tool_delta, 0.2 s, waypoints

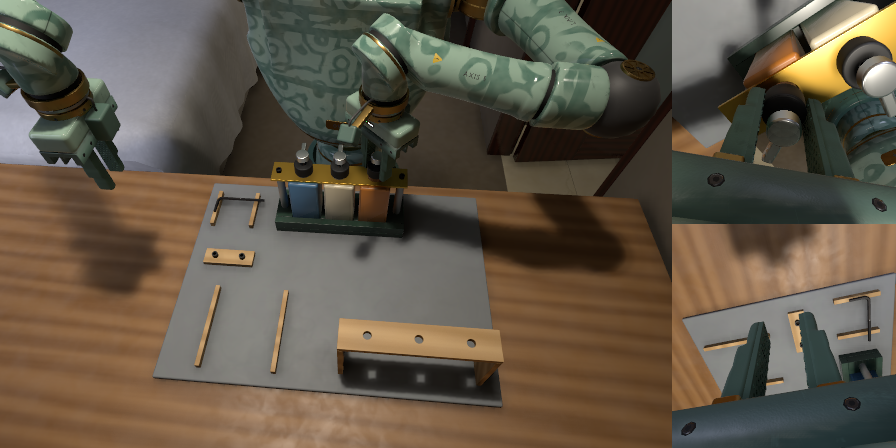R -331 458 417, -1 100 -1, 8 1 100, 25. L 61 532 493, 0 100 0, -65 0 76, 31. Base. Camera 695, -1 82 58, 100 1 0

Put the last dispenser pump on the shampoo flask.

R500500500 L500501500500500554469
